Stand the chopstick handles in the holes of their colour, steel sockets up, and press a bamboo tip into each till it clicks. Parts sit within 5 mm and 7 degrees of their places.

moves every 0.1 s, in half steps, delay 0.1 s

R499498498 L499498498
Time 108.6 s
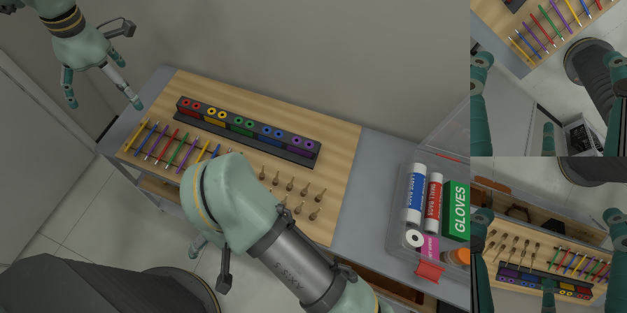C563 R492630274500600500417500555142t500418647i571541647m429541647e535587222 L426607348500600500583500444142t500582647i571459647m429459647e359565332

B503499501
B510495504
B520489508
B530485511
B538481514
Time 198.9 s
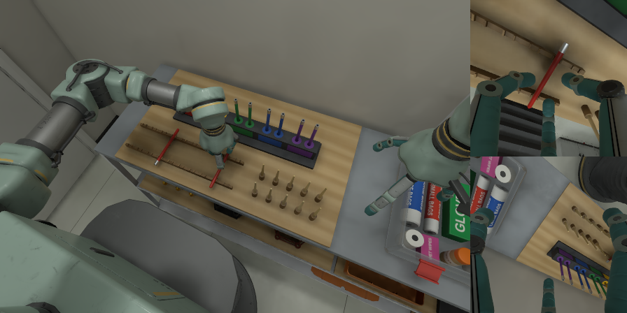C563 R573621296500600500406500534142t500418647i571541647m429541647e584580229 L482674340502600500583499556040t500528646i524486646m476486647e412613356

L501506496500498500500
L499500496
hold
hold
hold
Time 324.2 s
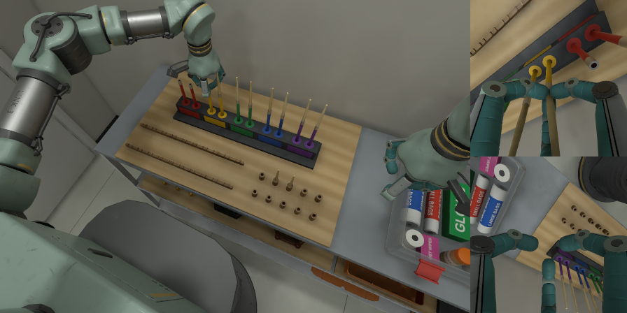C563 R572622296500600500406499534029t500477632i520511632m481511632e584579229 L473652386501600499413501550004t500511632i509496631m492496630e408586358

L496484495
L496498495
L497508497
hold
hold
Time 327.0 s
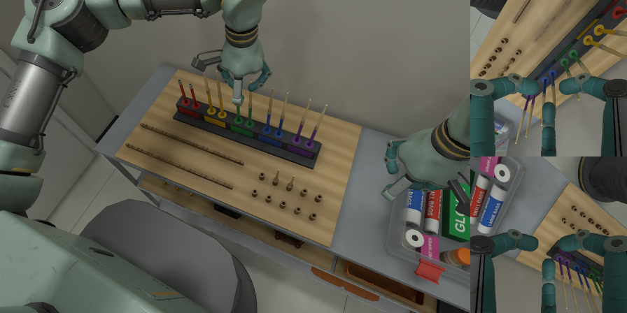C563 R572622296500600500406499534029t500477632i520511632m481511632e584579229 L500622352499600500426500567029t500523632i519489632m480489632e430566348

L589600387499528498500
L580616397499524498500
L568630412499520498500
L550634433
L535630451
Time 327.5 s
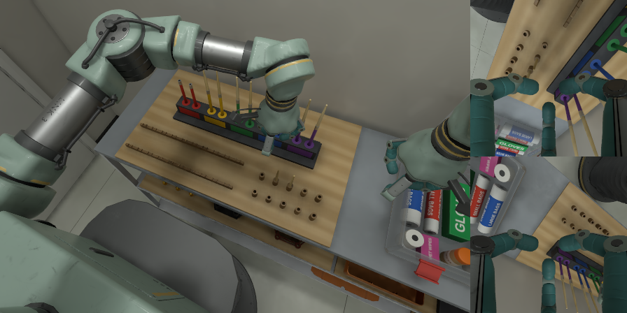C563 R572621296500600500406499534029t500477632i520511632m481511632e584579229 L518642331500600500440500580029t500523632i519489632m480489632e448579342

L519608470
L508582482
L501548491
hold
hold
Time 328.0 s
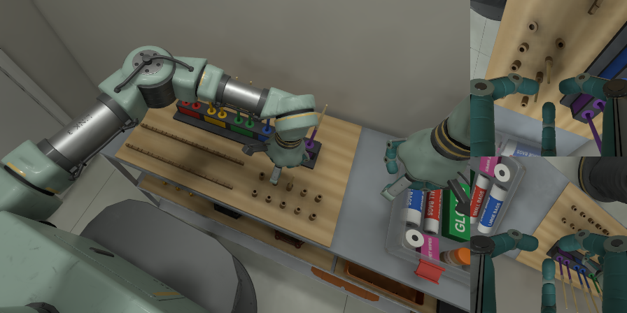C563 R572621296500600500406500534029t500477632i520511632m481511632e584579229 L523663324500600500442500581029t500523632i519489632m480489632e455593339

hold
hold
hold
L496524499t500491500i493504500m507504500
L496550499t500487500i490505500m510506500
L496578499i490505500m510506500
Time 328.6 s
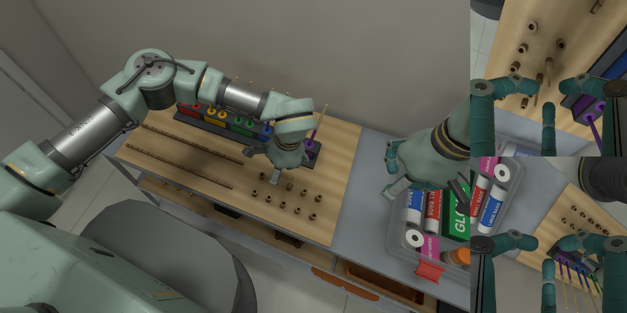C563 R572621296500600500406500534029t500477632i520511632m481511632e584579229 L523665324501600500442500581027t500521633i519490632m481489632e455594339

L496588499t500499499i497501498m503501498
L496582499t500499500i498501500m502501500
L497564499t500500499i498501499m502501499
L497540499t500496498i495503498m505503498
L497522497t500499500i500501500m501500500
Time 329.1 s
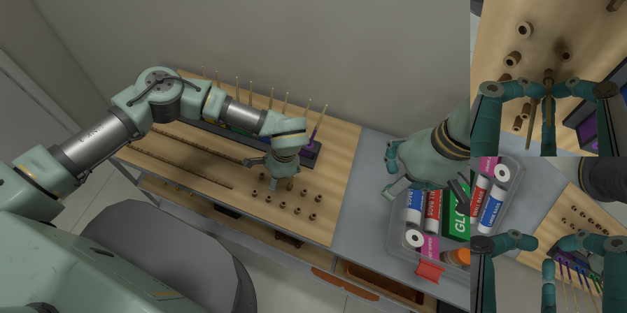C563 R572622296500600500406499534029t500477632i520511632m481511632e584579229 L523680324500600500442501581008t500512632i510494632m490494632e455604338

Lt500498500i498501499m502501499
Lt500497498i496502497m504502497
Lt500496497i494503496m506503496
Lt500496497m506504496
Lt500496498
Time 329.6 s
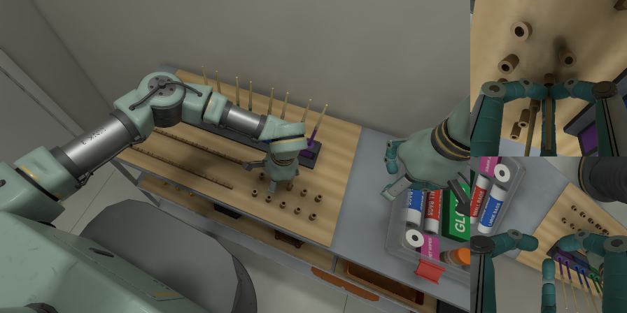C563 R572621296500600500406500534029t500477632i520511632m481511632e584579229 L523683324500600500442501581004t500510631i508495631m491495631e455607338

hold
L497494499m505503497
L497478499
L497460499
L497444499
L496440501
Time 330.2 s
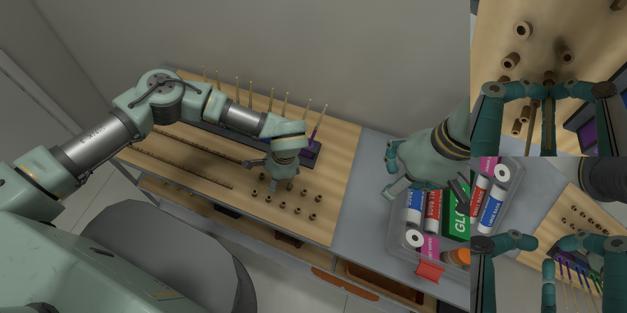C563 R572622296500600500406499534029t500477632i520511632m481511632e584579229 L523680324501600500442500581004t500510631i508495631m491495631e455605338

L487454511501500502500
L479474525
L475502530
L476524528500500500500
L483544517
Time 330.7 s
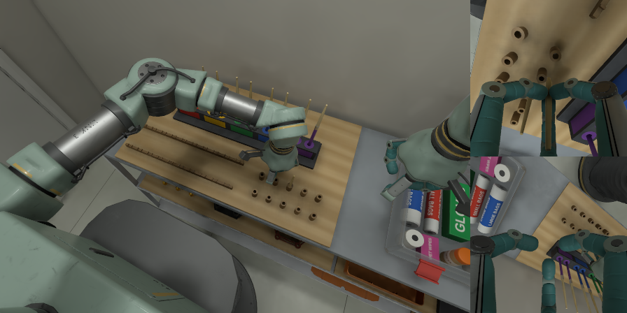C563 R572621296500600500406499534029t500477632i520511632m481511632e584579229 L521674328500600500442500581004t500510631i508495631m491495631e453600340

L489554510
L493562505
L496564499
L497556499
L495546498
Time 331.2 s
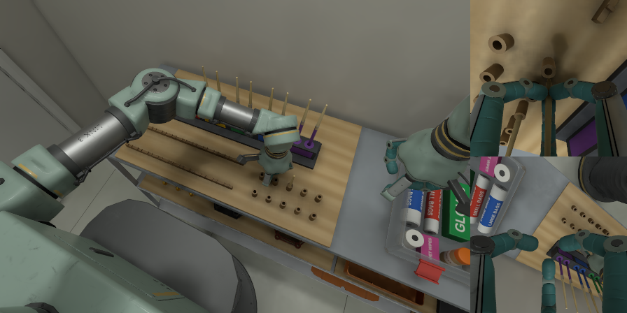C563 R572621296500600500406500534029t500477632i520511632m481511632e584579229 L519685329500600500442500581004t500510631i508495630m491495631e452607341

L496534499
L497516499
L497478499
L497436499
L496384499
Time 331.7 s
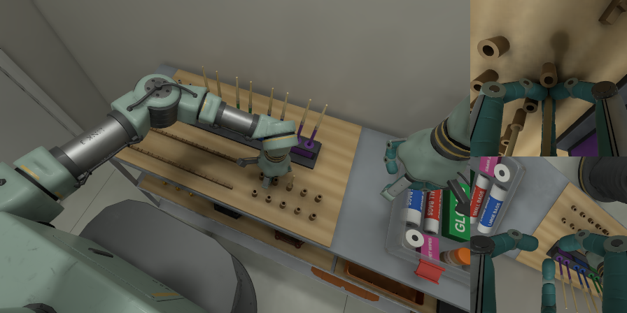C563 R572622296500600500406500534029t500477632i520511632m481511632e584579229 L519688329500600500442500582004t500510631i508494631m491495631e452610340

L488344502
L469326507500498500500e466392525
L444326516500496500500e448394532
L415338531500492500500i496504497
L391352546500490500500
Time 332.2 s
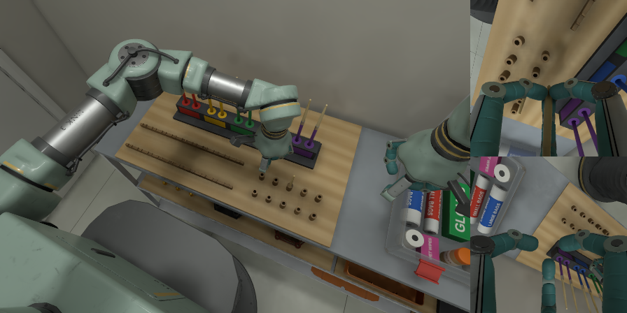C563 R572622296500600500406499534029t500477632i520511632m481511632e584580229 L514659331500600500441500581004t500510631i508494631m491495631e447592345

L371378560500486500500
L358398571498484501500
L350416580498482501500
L347430589498480501500
L347444600501480502500
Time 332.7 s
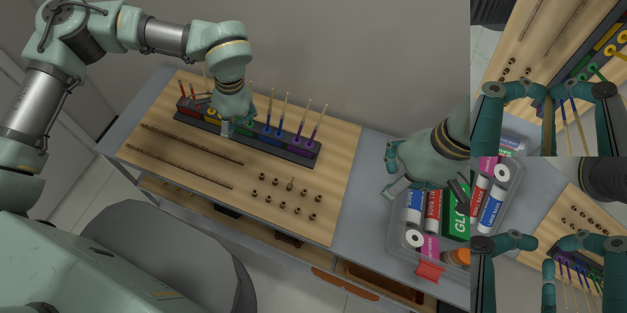C563 R572621296500600500406499534029t500477632i520511632m481511632e584579229 L489637344501600500433500574004t500510631i509495631m491495631e422576353

L351456611501480502500
L360470623501478502500
L372480635500476500500
L397498650500470500500
L425518657500468500500
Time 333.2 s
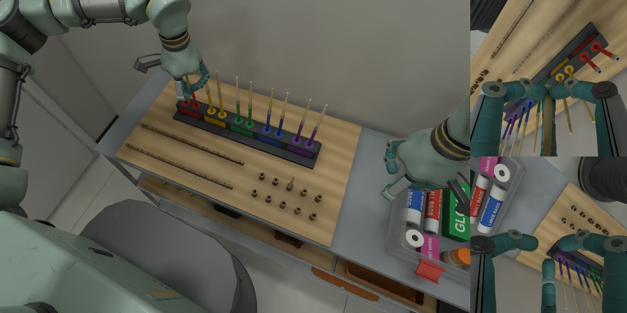C563 R572621296500600500406500534029t500477632i520511632m481511632e584579229 L462630368501600500423500564004t500510631i509495631m491495631e394572355

L467548638501472502500
L500570606501478502500
L517576564503486501500
L515568531
L508544510
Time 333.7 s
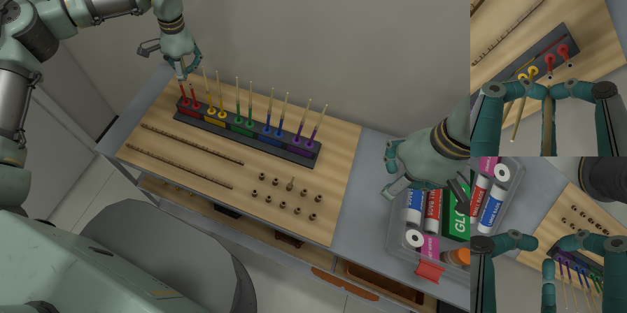C563 R572622297500600500406500534029t500477632i520511632m481511632e584579229 L458640391500600499414500550004t500510631i509495631m491495631e395578357

hold
hold
hold
hold
hold
hold
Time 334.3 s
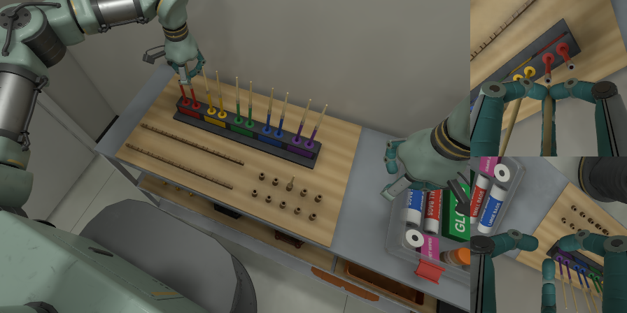C563 R572621296500600500406500534029t500477632i520511632m481511632e584579228 L459645392500600500413500550004t500510631i509495631m491495631e396581357

hold
hold
L499498496
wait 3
L497502497498500494500
L497508497498500490500
L495512498
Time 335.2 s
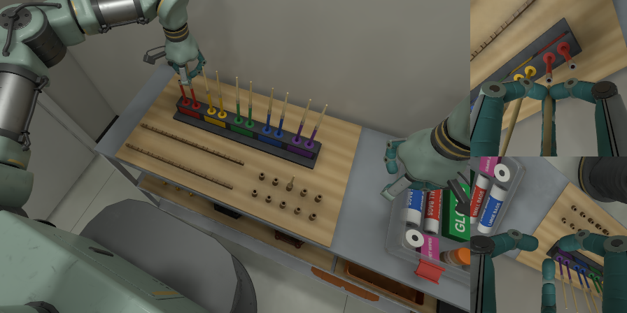C563 R572621296500600500406500534029t500477632i520511632m481511632e584579229 L459645391501600500413501550004t500510631i509495631m491495631e396582358

L495514498
L497512497t500495497i496503498m506502497
L499514496
L499514498
L498514501
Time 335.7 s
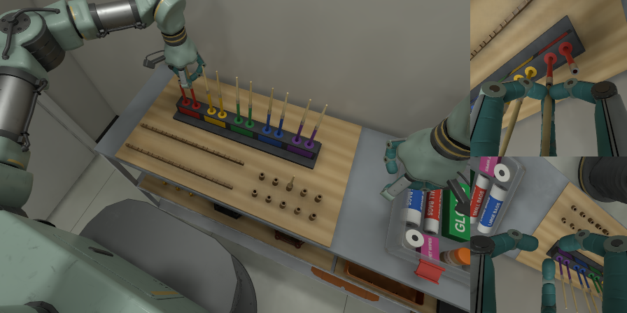C563 R572621296500600500406500534029t500477632i520511632m481511632e584579229 L459648391504600500413504550004t500510631i509495632m492495631e394584358

hold
hold
L497504499
hold
hold
hold
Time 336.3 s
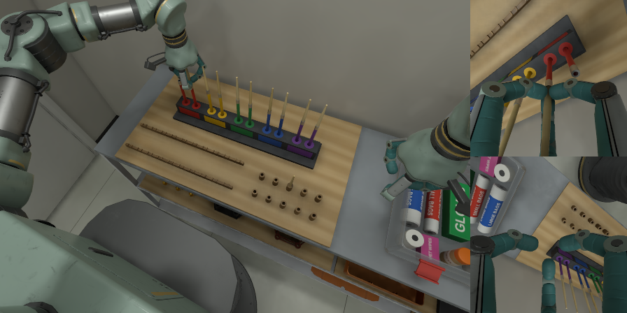C563 R572621296500600500406500534029t500477632i520511632m481511632e584579229 L459649392504600500413504549004t500510631i509495631m492494631e394586358

L497510497
L497520497
L497530499
L497534499
L496532499i494503497m504504497
L496524499
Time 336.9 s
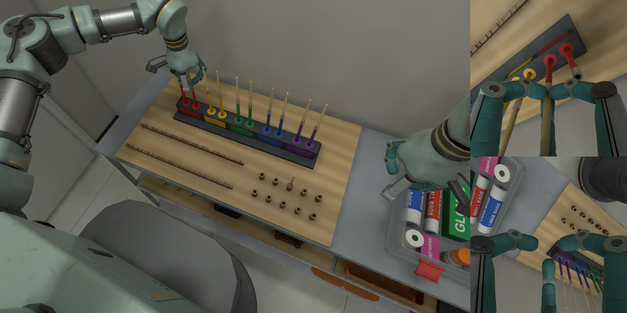C563 R572621296500600501406499534029t500477632i520511632m481511632e584579229 L459652391505600500413504550004t500509631i509495631m492494631e394587358

L496512499t500497499i494504497m505504497
L496500499
L496490499
L495482498
hold
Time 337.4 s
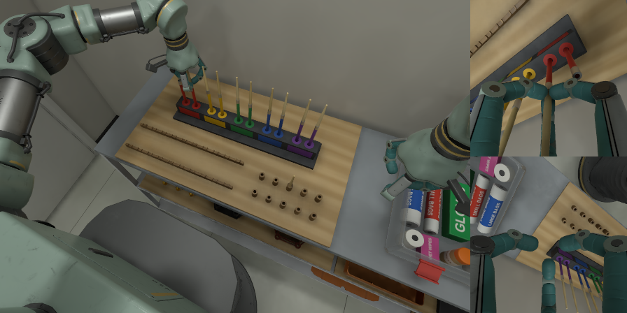C563 R572622297500600500406500534029t500477632i520511632m481511632e584579229 L459651392504600500413504549004t500510631i509495631m492495631e394587358

hold
L497498497
L499508498
hold
hold
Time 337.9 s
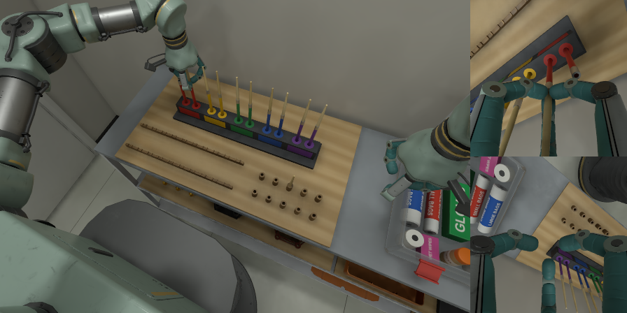C563 R572621296500600501406500534029t500477632i520511632m481511632e584579228 L459651391504600500413504550004t500510632i509495632m492495632e394586358

hold
hold
L497498497t500497498i496502497m504502497
L497492497t500499499i499501499m501501499
L497468499t500501500i501500500m499500500
L497438499t500502500i502499500m498499500
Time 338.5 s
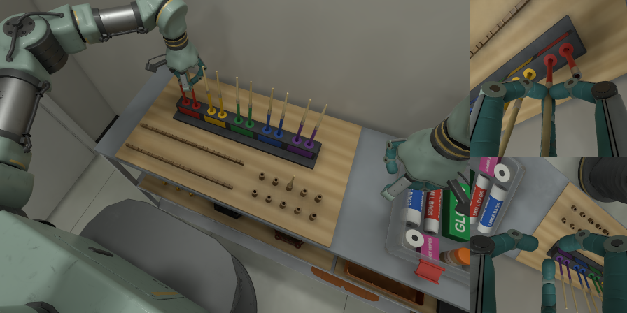C563 R572621296500600500406500534029t500477632i520511632m481511632e584579229 L459651391504600500413504550005t500510632i509495632m491495632e394586358

L497392499t500503500i503498500m497498500
L500356494t500504500i504498500m496498500
L514340480t500510500i509495500m491495500
L535346462t500509501
L568382431500504500500i506496501
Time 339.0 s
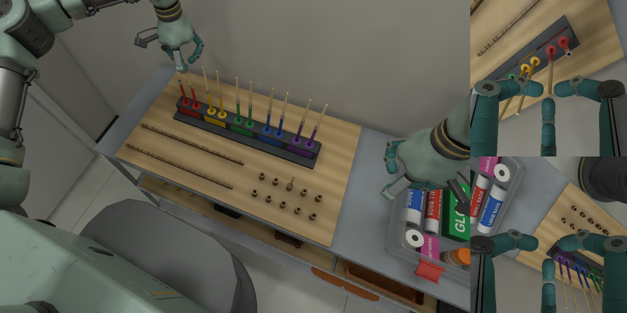C563 R572621296500600500406500534029t500477632i520511632m481511632e584579228 L460628391504600500413504549020t500518632i516491632m485491632e395575356

L599424403500510500500m497498501
L617464381501516502500t500501500
L626490372501522502500
L629510368501524502500
L629524368501526502500
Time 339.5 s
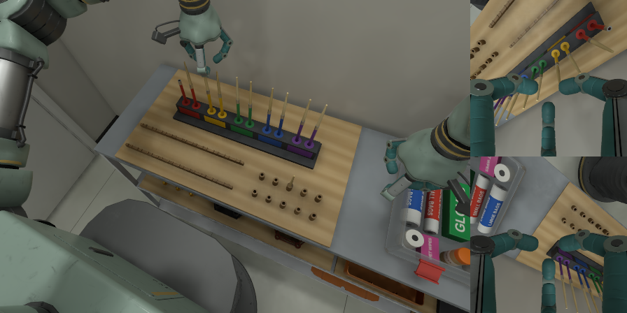C563 R572621296500600500406500534029t500477632i520511632m481511632e584579229 L480617371503600500418503557030t500523632i520488633m480488633e408565353

L630534370501526502500
L626544372501526502500
L625554374499526503500
L622564377501526502500
L617576381500526500500
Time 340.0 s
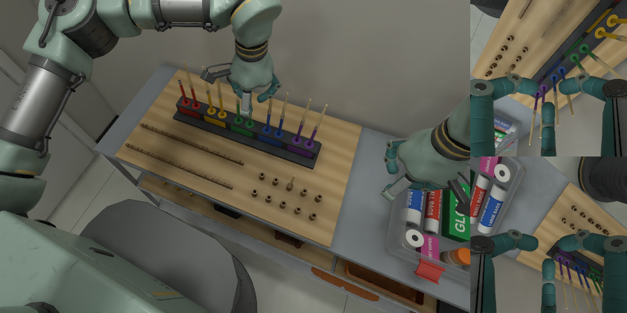C563 R572621296500600500406500534029t500477632i520511632m481511632e584579229 L506625346501600500429501571030t500523632i520488633m480488633e432568348

L612590385500526500500
L604606394500522500500
L593620405500518500500
L572630423
L554630442
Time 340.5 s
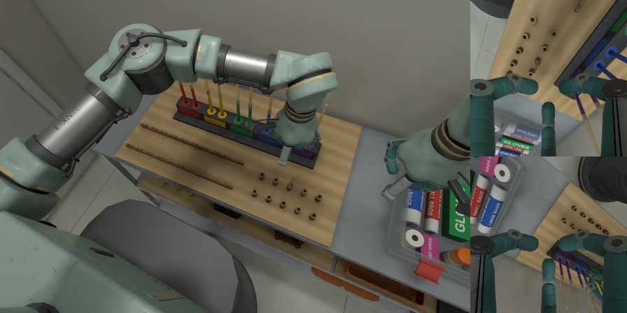C563 R572621296500600500406500534029t500477632i520511632m481511632e584579229 L527645325500600500441500581030t500523632i520488633m480488633e456579337

L531610463
L514584480
L505550490
L499526496
hold
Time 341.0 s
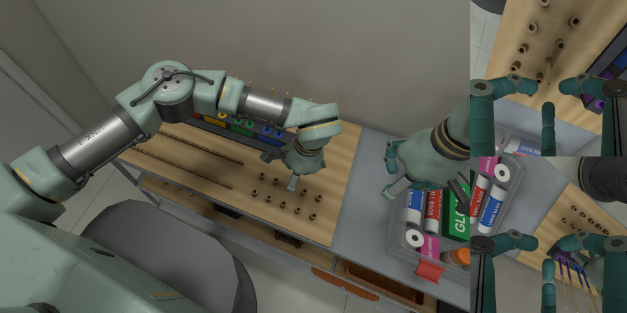C563 R572621296500600500406500534029t500477632i520511632m481511632e584579229 L533663319500600500442500581030t500523632i520488633m480488633e464593331

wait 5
L496496499
hold
hold
L496522499t500491500i493504500m507505500
L494548500t500488500i490506500m510506500
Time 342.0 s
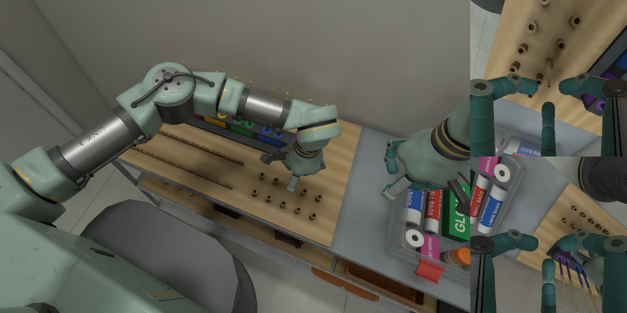C563 R572621296500600500406500534029t500477632i520511632m481511632e584579229 L533664319500600500442500581029t500523632i520488633m481488633e464595331

L494578500t500494500i494504500m506503500
L496588499500502500500t500499498i496502497m504502497
L495582498t500499500i497502500m503502500
L497564497t500500499i498501499m502501499
L497540497t500498499i496502498m504502498
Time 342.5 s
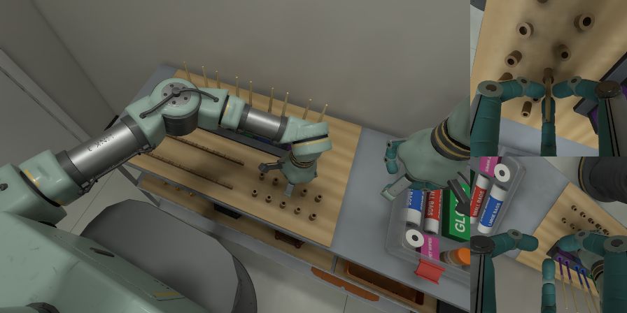C563 R572622296500600500406500534029t500477632i520511632m481511632e584579229 L533679320500600500442500582010t500513632i511494632m489494632e464603330

L497520499t500498500i498501500m501501500
L496508499t500500501i499501500m501501500
Lt500498499i497502498m503502498
Lt500496497i494504495m506504495
Lm506503496
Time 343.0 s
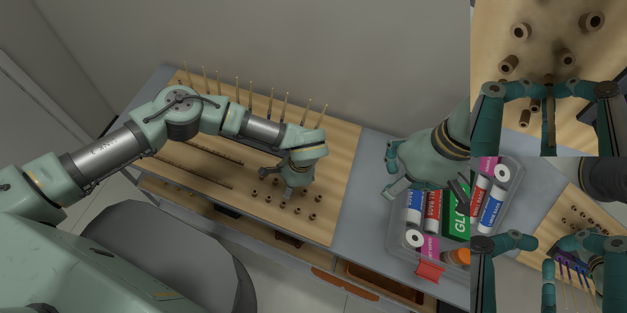C563 R572621296500600500406500534029t500477632i520511632m481511632e584579229 L533683320500600500443500582006t500512632i509495631m491495631e465607329

Lt500496498i495503497
L497496499
L497494499m505503497
L497478499
L497458499
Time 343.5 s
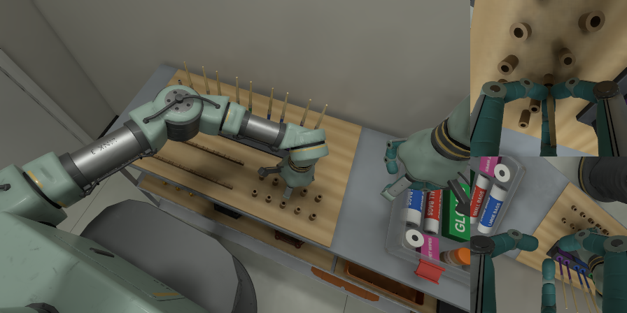C563 R572621296500600500406500534029t500477632i520511632m481511632e584579229 L533683320500600500442500582004t500512631i508495631m492495631e465607329

L497442499
L494438500
L487454511
L480474522
L476504528
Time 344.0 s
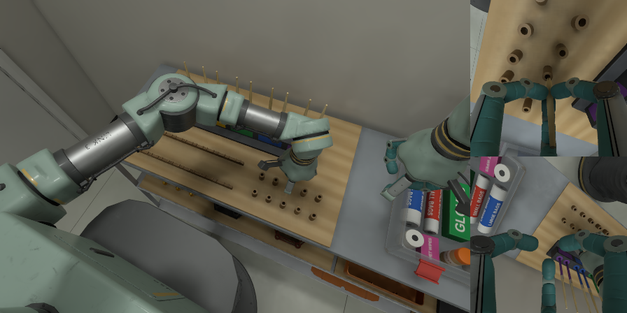C563 R572621296500600500406499534029t500477632i520511632m481511632e584579229 L532674320500600500442500582004t500512631i508495631m492495631e464601331

L476526528
L482544519
L487554511
L493560505
L496562499
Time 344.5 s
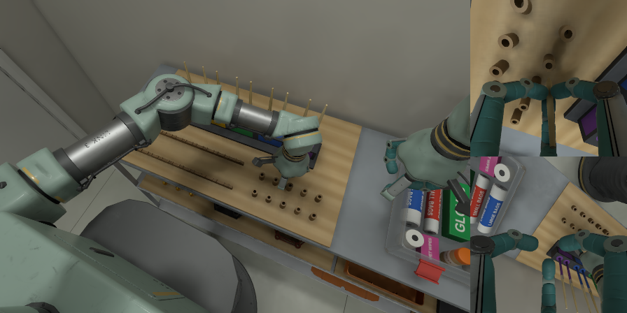C563 R572621296500600500406500534029t500477632i520511632m481511632e584579229 L529680325500600500442500582004t500512631i508495631m492495631e461604334

L497556497
L495546498
L496534499
L496516499
L496478499
